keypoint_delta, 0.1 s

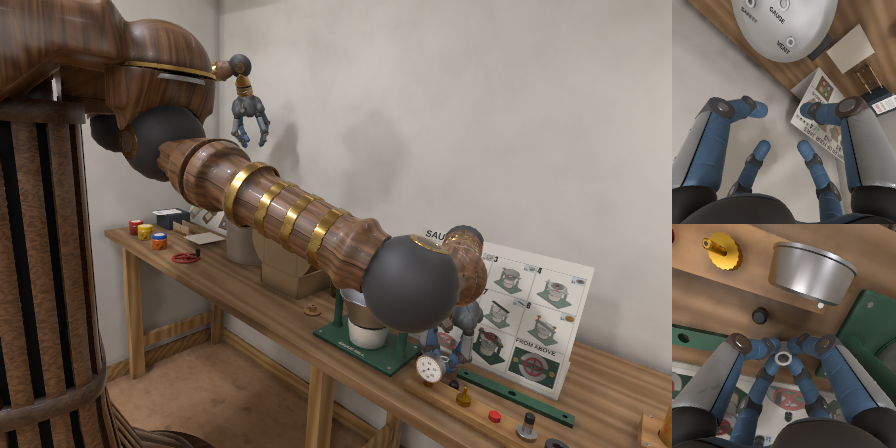R 287 499 761, 0 100 0, -37 0 93, 18, tips 0 -20 179, 19 0 178, 0 17 178, -18 0 179. L -329 75 1564, 13 94 31, -64 32 -70, 69, tips 0 45 179, 45 0 179, 0 -44 179, -44 0 178. Base. Camera 1304, 2 25 97, 100 -8 0

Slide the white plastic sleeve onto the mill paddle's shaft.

R500486500495500513506500486t500508496i489499495m500488493r512501494 L500500500503499503497502497t500500500i500500500m500500500r500500500 B500500500
